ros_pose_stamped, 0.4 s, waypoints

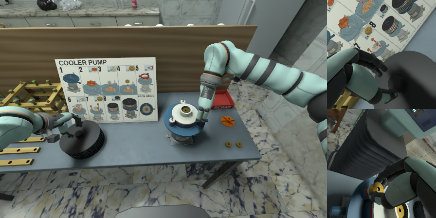R 432 -153 178, 0 1 -100, -89 47 0, 15, tips 14 25 104, 19 53 105, 5 53 104. L 441 330 103, 0 0 -100, -99 17 0, 36, tips 13 -15 104, 20 -63 105, 5 -63 105. Base. Head -2 41. Camera 151 -3 551, 65 -3 -76, -4 -100 1
right_pose: {position: {x: 0.4319, y: -0.1526, z: 0.1779}, orientation: {x: -0.517, y: 0.856, z: 0.003, w: 0.002}}
right_gripper: {position: 0.0152}
right_thumb: {thumb_x: 0.0144, thumb_y: 0.0255, thumb_z: 0.1039}
right_index: {index_x: 0.0193, index_y: 0.0534, index_z: 0.1046}
right_middle: {middle_x: 0.0050, middle_y: 0.0532, middle_z: 0.1042}
left_pose: {position: {x: 0.4406, y: 0.3299, z: 0.1025}, orientation: {x: 0.644, y: -0.765, z: -0.002, w: 0.000}}
left_gripper: {position: 0.0360}
left_thumb: {thumb_x: 0.0131, thumb_y: -0.0149, thumb_z: 0.1040}
left_index: {index_x: 0.0204, index_y: -0.0634, index_z: 0.1052}
left_middle: {middle_x: 0.0050, middle_y: -0.0634, middle_z: 0.1051}
base: {forward: 0.0000, left: 0.0000, turn_left: 0.000}
head: {pan: -0.041, tilt: 0.717}

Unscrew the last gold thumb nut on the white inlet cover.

right_pose: {position: {x: 0.4302, y: -0.1511, z: 0.1785}, orientation: {x: -0.834, y: 0.552, z: -0.002, w: 0.000}}
right_gripper: {position: 0.0000}
right_thumb: {thumb_x: 0.0154, thumb_y: 0.0585, thumb_z: 0.0869}
right_index: {index_x: 0.0173, index_y: 0.0374, index_z: 0.0986}
right_middle: {middle_x: 0.0049, middle_y: 0.0391, middle_z: 0.0971}
left_pose: {position: {x: 0.4398, y: 0.3302, z: 0.1028}, orientation: {x: 0.644, y: -0.765, z: 0.000, w: -0.001}}
left_thumb: {thumb_x: 0.0129, thumb_y: -0.0149, thumb_z: 0.1040}
left_index: {index_x: 0.0203, index_y: -0.0640, index_z: 0.1052}
left_middle: {middle_x: 0.0048, middle_y: -0.0631, middle_z: 0.1049}
base: {forward: -0.0001, left: 0.0007, turn_left: 0.000}
